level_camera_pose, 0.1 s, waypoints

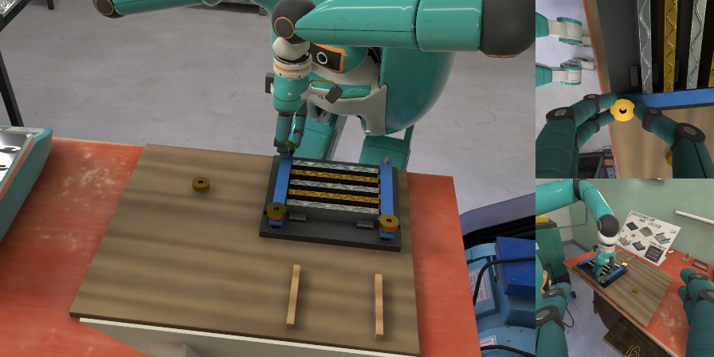R -127 408 1120, 42 32 -85, -83 -23 -50, 126, tips 0 -75 146, 12 74 147, -12 74 147. L 56 661 907, 0 100 1, -28 1 -96, 18, tips 0 18 145, 12 -17 145, -12 -18 146. Base. Camera 725, 2 63 78, 100 -3 0
R468602530542532415417477450126t500500500i500500500m500500500 L514665477500600501472501404018t500500500i500500500m500500500 B500500500

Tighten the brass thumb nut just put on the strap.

L514665477500600501429501429005t500478489i500516494m500517493
